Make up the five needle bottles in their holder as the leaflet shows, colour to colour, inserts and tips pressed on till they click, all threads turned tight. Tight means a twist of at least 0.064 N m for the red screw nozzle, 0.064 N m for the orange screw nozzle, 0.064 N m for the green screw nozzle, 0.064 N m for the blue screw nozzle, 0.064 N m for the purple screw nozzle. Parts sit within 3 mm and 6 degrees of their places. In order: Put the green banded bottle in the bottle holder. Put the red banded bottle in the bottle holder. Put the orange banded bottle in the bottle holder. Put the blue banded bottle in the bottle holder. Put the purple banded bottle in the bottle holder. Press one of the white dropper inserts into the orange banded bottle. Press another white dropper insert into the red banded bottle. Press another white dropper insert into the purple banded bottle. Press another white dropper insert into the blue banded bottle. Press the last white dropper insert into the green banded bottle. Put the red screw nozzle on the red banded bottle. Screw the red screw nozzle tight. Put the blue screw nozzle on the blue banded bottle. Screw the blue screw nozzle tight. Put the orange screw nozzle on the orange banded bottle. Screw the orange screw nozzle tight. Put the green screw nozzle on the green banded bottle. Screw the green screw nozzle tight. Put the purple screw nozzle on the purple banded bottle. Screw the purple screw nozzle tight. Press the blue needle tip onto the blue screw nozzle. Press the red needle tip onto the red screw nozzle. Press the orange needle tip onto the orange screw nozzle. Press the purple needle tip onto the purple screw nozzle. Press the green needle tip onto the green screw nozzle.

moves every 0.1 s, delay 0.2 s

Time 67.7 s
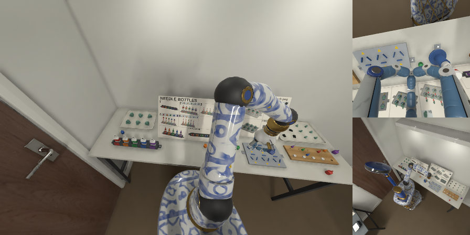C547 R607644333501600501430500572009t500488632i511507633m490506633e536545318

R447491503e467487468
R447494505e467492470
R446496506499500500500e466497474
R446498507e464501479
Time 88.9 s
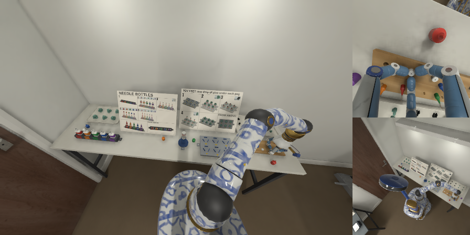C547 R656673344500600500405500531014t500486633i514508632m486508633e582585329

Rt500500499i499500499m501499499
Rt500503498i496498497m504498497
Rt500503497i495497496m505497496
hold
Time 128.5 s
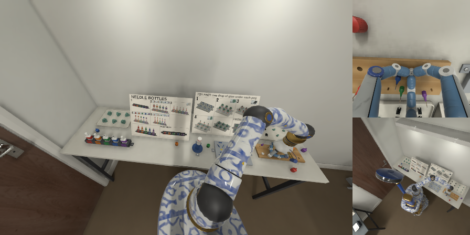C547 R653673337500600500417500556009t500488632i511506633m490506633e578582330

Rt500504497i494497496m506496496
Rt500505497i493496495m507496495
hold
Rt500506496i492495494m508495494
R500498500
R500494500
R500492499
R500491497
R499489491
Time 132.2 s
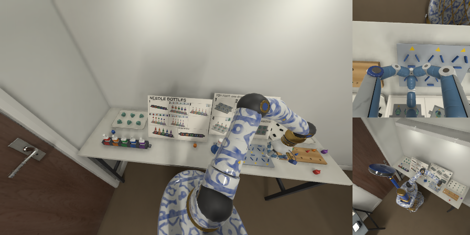C547 R634660331500600500417500556009t500488632i511506632m490506633e561564329

R450482504e456475491
R450482504e456476487
R449482504e456478484
R450482505499500500500e456479480
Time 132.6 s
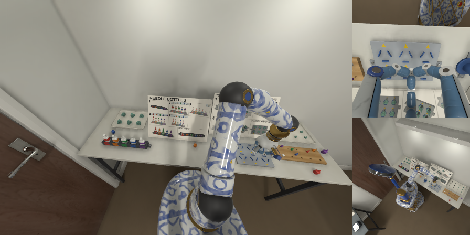C547 R615654333501600501417500556009t500488632i511506632m490506632e546555327

R450482505e458481476
R450482505e460484473
R450483505e461486470
R449483505e461489469
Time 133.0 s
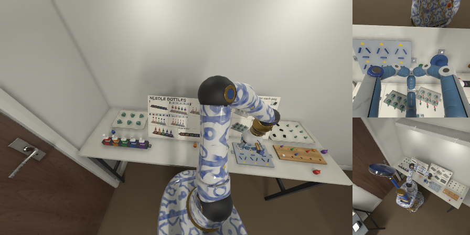C547 R592646335501600501417500556009t500488632i511506632m490506632e526545318

R449483504e460494470
R449485505e460499472
R448488506500500500500e459504474
R447492506e459508476
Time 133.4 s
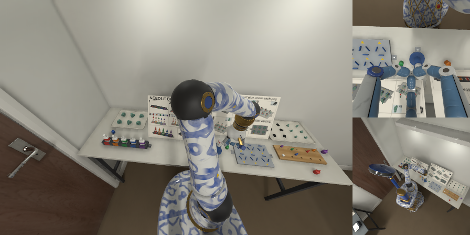C547 R567639337500600500417500556009t500488632i511506632m490506632e503540301

R447495507e462511478
R447498507e466513479
R447501508e469514479
R447503508e473514479
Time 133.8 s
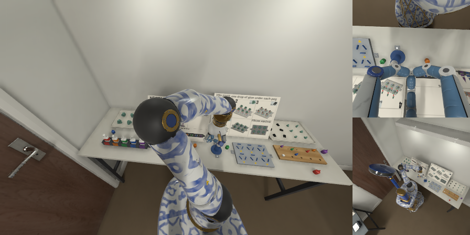C547 R543637340501600500417501556009t500488632i511506632m490506632e485545290

R447503508e476514480
R447503508i491494493e478514481
R447504508e480515483
R447505508e483515485
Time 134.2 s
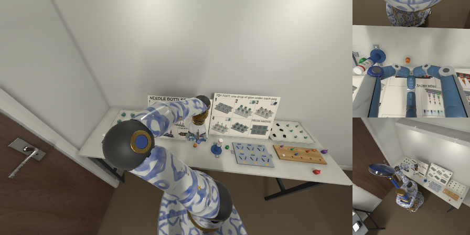C547 R523638343501600500417501556009t500488632i511506632m490506632e476550283

R447505509e485514486
R447505509e486514489
R447505509e487514491
R447505508e488515493
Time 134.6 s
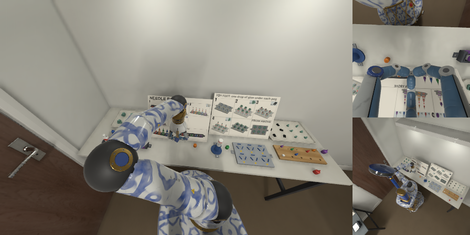C547 R500640347501600500418501557009t500488633i511506632m490506632e467557276

R447505508e489515496
R446505509e489515499
R446506509e490515502
R447506509500499501500e490516504
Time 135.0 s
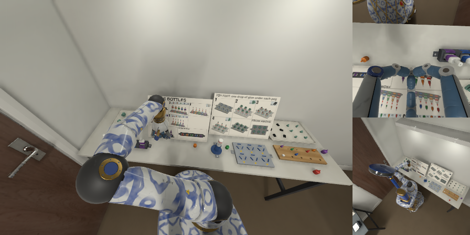C547 R476642351501600500417501556009t500488633i511506632m490506632e461564272

R447506508e491516506
R447506508500500502500e491516509
R448506508e492517511
R454507508e493516512
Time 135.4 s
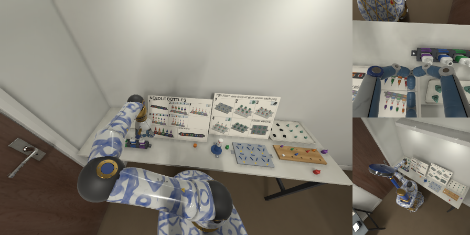C547 R453644354501600500417501556009t500488633i511506632m490506633e457572274

R460508506e494515513
R471509504e495512511
R481510503500500501500
R490506502
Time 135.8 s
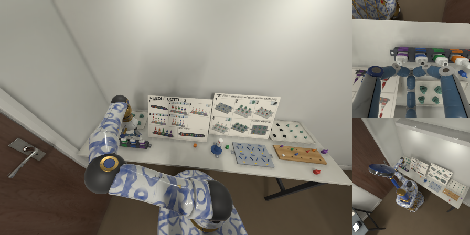C547 R434647357501600500417501556009t500488633i511506632m490506633e453579279

R497502501
hold
hold
R497503501
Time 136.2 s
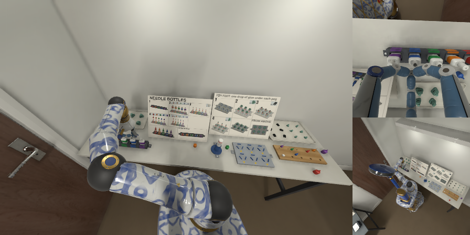C547 R430649358500600500417500556009t500488633i511506632m490506633e453582281

R494507502
R494510502
R497511500500500501500
R499510499
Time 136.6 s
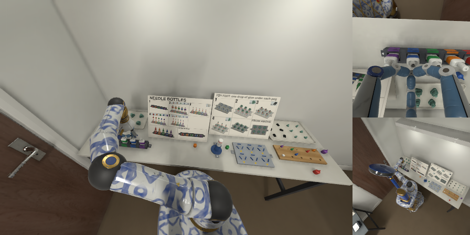C547 R429651359500600500417500556009t500488633i511506632m490506633e452583282

R500508500
hold
R500501500
hold
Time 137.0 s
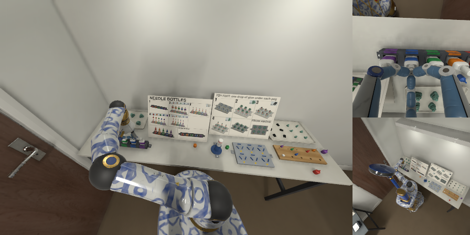C547 R428655359499600500417499556009t500488633i511506632m490506632e452584282

hold
R500502500t500509493i489492491m510494492
R500504500t500515488i482488483m518490484
R501506500t500519483i476485475m524486476
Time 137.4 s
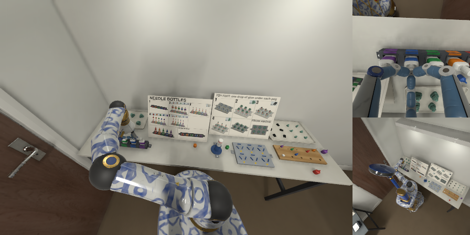C547 R428655359499600500417499556009t500488632i511506632m490506632e452585282

R500508500
R500510500t500519484
R500510500i475486476m524486475
R500511500t500519485
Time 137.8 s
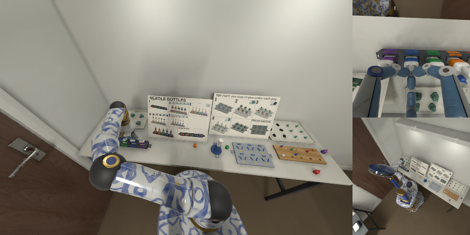C547 R428656359499600500417499556009t500488632i511507632m490506632e451585282

Re497508500
hold
hold
R500504500
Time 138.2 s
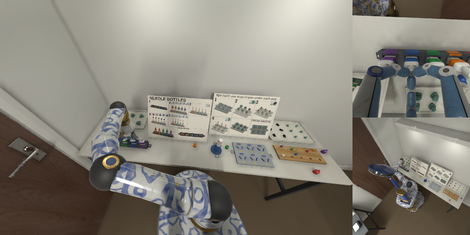C547 R428656359499600501417499556009t500488632i511507632m490506632e451585282

R500498500
R500494501
R500492500
R500494500
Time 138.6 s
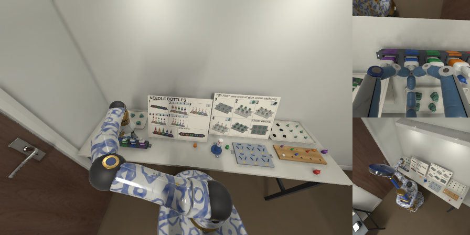C547 R428655359499600500417499556009t500488632i511507632m490506632e452585282

hold
hold
hold
R501503500
R501506500
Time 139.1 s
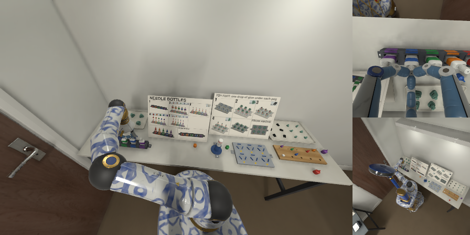C547 R428653359499600500417499556008t500488632i511507632m490506632e452584282

R500506500
R500504500t500515488i480488482m520489482
R500502500t500505497i492495495m508496495
Rt500499500i500500501m499500500
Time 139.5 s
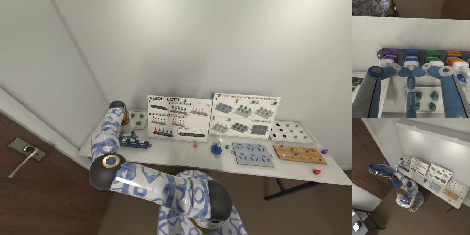C547 R428655359499600500417499556008t500488632i511507632m490506632e452585282

Rt500498500i501501500m499501500
Rt500498500i502501500m498501500
Rt500497500i503502500m497502500
Rt500494500i506503500m494503500
Rt500494500i506503500m494503500
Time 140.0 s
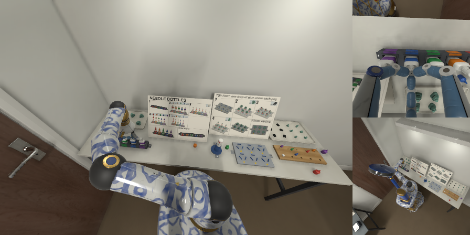C547 R428656359499600500417499556010t500487632i512507632m489506632e452585282

Ri503502500
hold
hold
hold
